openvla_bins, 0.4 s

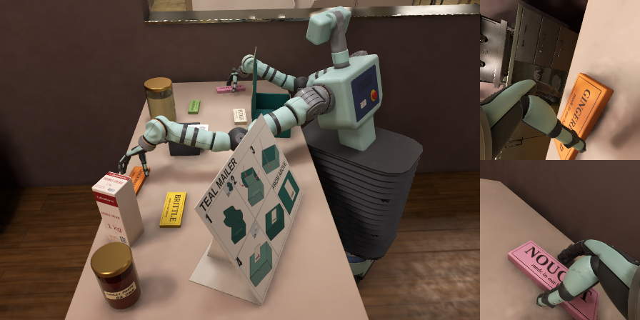R -50 -399 1951, -33 83 45, -35 -55 76, 68, tips 13 -1 105, 18 79 106, 4 80 105. L -390 46 1313, -7 97 22, 98 11 -18, 80, tips 13 7 104, 18 -86 105, 3 -86 106. Base. Camera 851, -1 -80 -59

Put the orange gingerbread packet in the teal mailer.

128 130 130 128 128 128 215 128 128 128 128 128 128 128 127 128 127 150 132 129 127 126 254 128 128 128 128 128 128 128 128 128 128 128 128
